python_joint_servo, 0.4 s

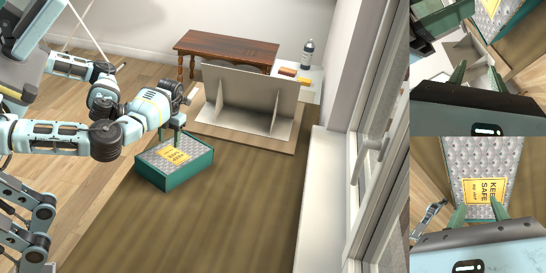R joints 113 9 -74 63 76 -99 3, 616 -53 131, 0 0 -100, 76 -65 0, 55. L joints 100 18 -88 114 -1 -109 -35, 570 62 158, 91 23 -34, -41 53 -75, 50. Torso joints 344. Base. Camera 468 -1292 1002, 18 81 -56, 98 -17 7
right.servo_j([1.980, 0.156, -1.296, 1.105, 1.331, -1.730, 0.044])
right.gripper.move(0.055)
left.servo_j([1.742, 0.306, -1.531, 1.985, -0.022, -1.906, -0.614])
left.gripper.move(0.050)
torso.move(0.344)
base.move(0.000, 0.000, 0.000)

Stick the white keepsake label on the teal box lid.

right.servo_j([2.084, 0.240, -1.264, 1.170, 1.424, -1.825, 0.040])
right.gripper.move(0.081)
left.servo_j([1.740, 0.307, -1.532, 1.985, -0.022, -1.905, -0.614])
